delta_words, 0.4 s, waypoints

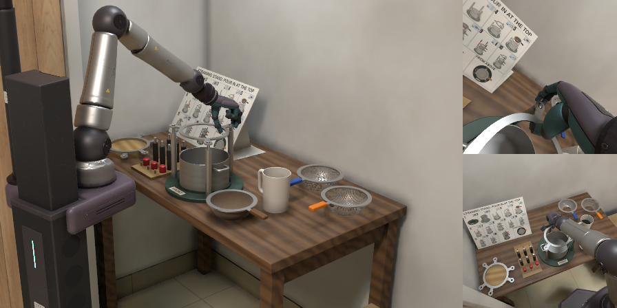R -5 739 2149, 16 98 8, 79 -17 59, 43, tips 15 17 124, 24 75 126, 6 76 126, -10 43 56, -22 42 51. Base. Camera 937, 0 36 93, 100 -1 0

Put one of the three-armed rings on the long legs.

R down 6 tipleft 1 close 15t502525494i498487498m500486496r500500500l500500500 B500500500
